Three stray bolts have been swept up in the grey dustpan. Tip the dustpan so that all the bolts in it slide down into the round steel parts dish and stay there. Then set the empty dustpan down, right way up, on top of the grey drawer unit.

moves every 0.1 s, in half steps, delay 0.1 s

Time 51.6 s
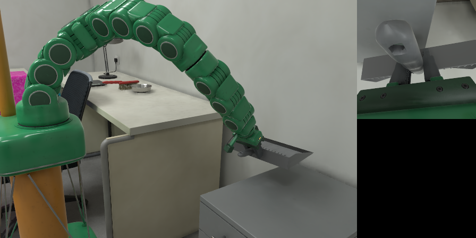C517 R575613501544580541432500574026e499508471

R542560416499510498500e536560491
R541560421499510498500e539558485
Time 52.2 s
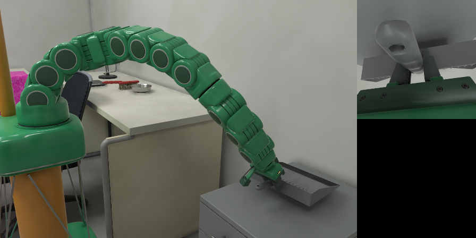C517 R587632477547580537439499579026e510528466

R509512491
R504504498
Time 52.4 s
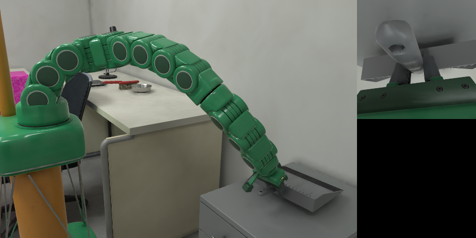C517 R589635475547580537439500579026e511532466

hold
hold
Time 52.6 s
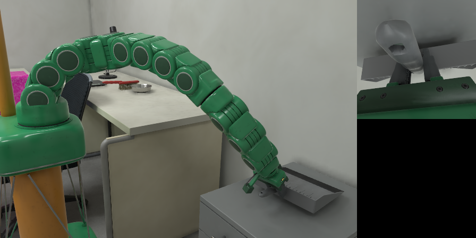C517 R589635475547580537439500579026e511533466

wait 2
R500504500
R500510500
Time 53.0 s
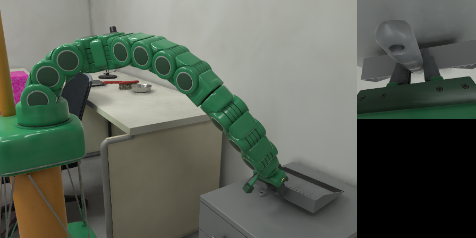C517 R589635475547580537439500579026e512533467

R500516500
R500520500
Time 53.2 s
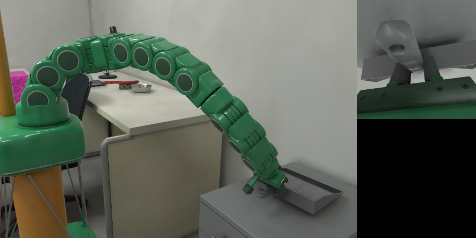C517 R589637475547580537439500579026e512535467

R500520500
R500518500
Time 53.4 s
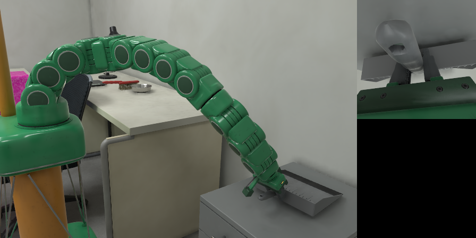C517 R589639475547580537439500579026e512537468

R499512498
R499508498
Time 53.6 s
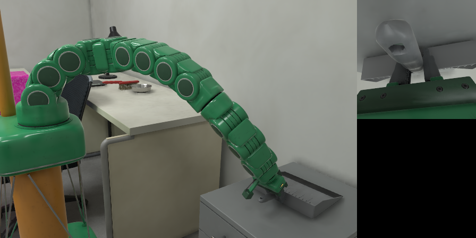C517 R589641475547580537439500579026e512539468

hold
hold
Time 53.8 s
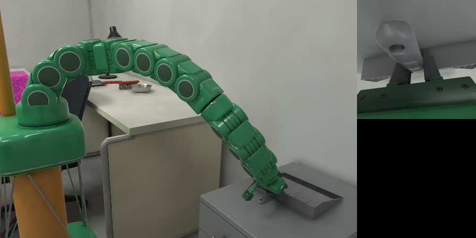C517 R589642475547580537439500579026e512540468

R498502501498500501531
hold
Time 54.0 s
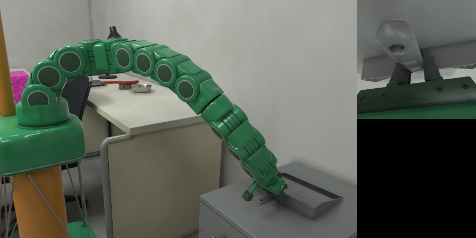C517 R589642475547580537439500579026e512540468

hold
hold
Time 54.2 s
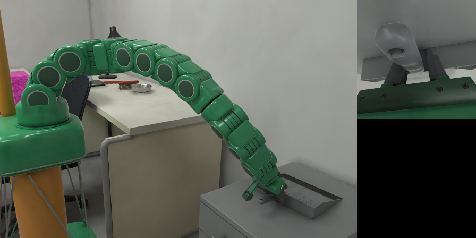C517 R589642475547581536439500579046e513540468

R500498500500500500537
R495490496
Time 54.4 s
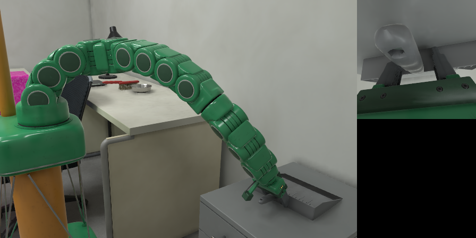C517 R589642475547581536439500579057e513540468

R489478492
R482460487
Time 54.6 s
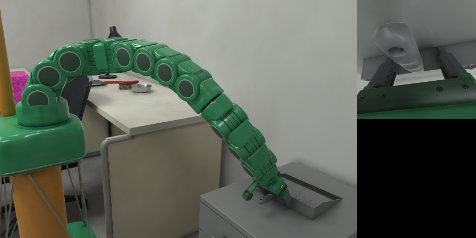C517 R588641475547581536439500579085e512539468

R480442483
R479422481
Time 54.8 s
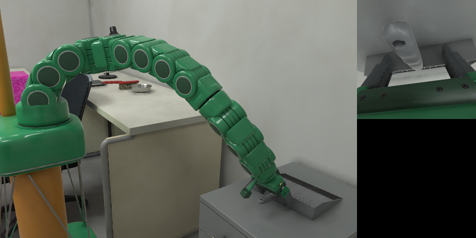C517 R586638473547581536439500579094e510535466

R479414486
R484416490
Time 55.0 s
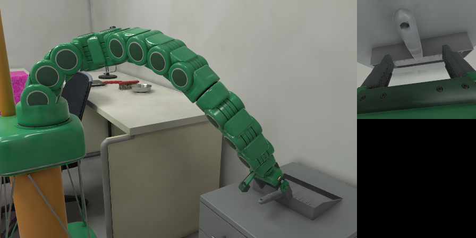C517 R584630471547581536439500579094e507527462

R492426493
R495446496
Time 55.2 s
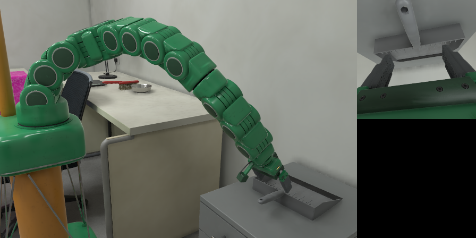C517 R582621470547581536439500579094e504519458

R499464498
R501480497
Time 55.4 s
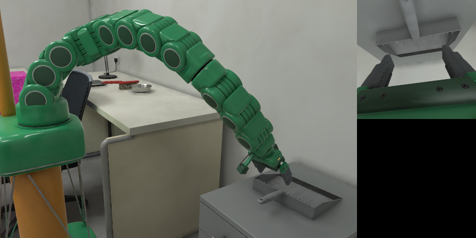C517 R582615470547581536439500579094e503513456

hold
hold
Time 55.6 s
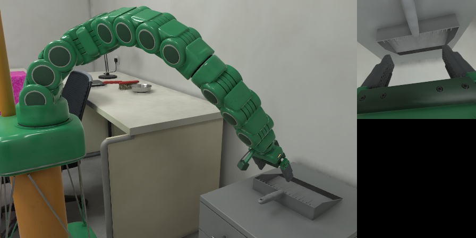C517 R582613469547581536439500579094e502511456

hold
hold
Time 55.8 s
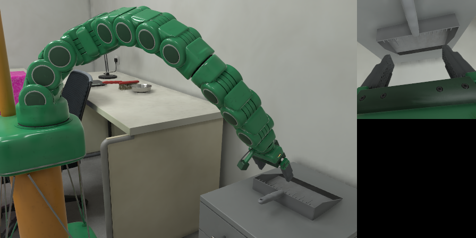C517 R582613469547581536439500579094e502511456

hold
hold
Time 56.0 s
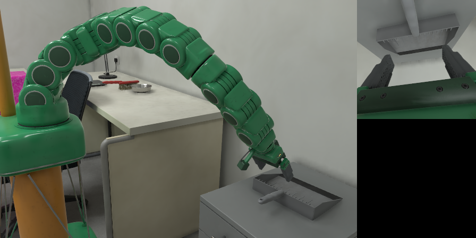C517 R582613469547581536439500579094e502511456

hold
hold
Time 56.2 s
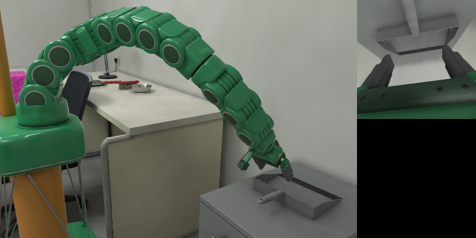C517 R582613469547581536439500579094e502511456

hold
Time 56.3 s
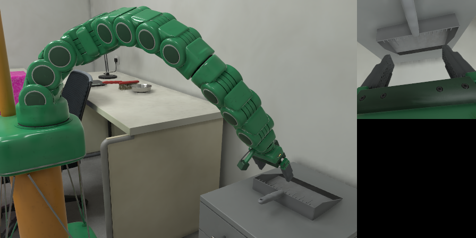C517 R582613469547581536439500579094e502511456

hold
hold
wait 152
done
